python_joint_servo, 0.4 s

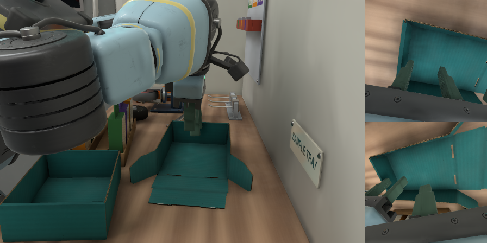R joints 121 38 -77 110 100 -82 75, 475 -85 933, -1 36 -93, -6 -93 -36, 0. L joints 135 17 -98 101 -84 83 -100, 486 20 896, 10 -1 -100, -6 -100 0, 48. Torso joints 329. Base. Camera 500 -756 1124, -5 96 -27, 100 6 2
right.servo_j([2.107, 0.669, -1.339, 1.921, 1.752, -1.432, 1.318])
right.gripper.move(0.000)
left.servo_j([2.363, 0.298, -1.712, 1.764, -1.469, 1.440, -1.752])
left.gripper.move(0.048)
torso.move(0.329)
base.move(0.000, 0.000, 0.000)

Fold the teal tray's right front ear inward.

right.servo_j([2.054, 0.842, -1.300, 2.143, 1.882, -1.434, 1.364])
left.servo_j([2.272, 0.269, -1.761, 1.676, -1.461, 1.401, -1.818])
left.gripper.move(0.051)
